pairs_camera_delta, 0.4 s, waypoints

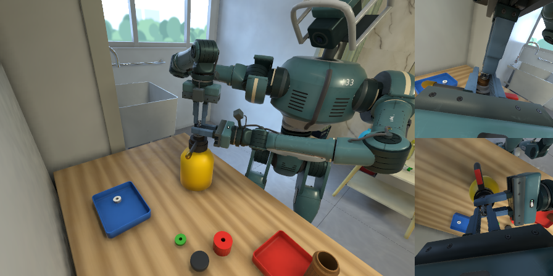R -25 -60 644, -8 86 50, 97 19 -17, 15. L -37 -33 658, -97 -19 18, 25 -46 85, 23. Base. Camera 534, 7 -87 -50

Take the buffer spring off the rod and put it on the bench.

R: position x=+3 y=-79 z=-53 rotation rx=-0.4 ry=+0.9 rz=+0.6 grip=-4 | L: position x=+0 y=+0 z=+0 rotation rx=+0.1 ry=-0.1 rz=+0.0 grip=-6 | base forward=+0 left=+0 turn_left=+0.0
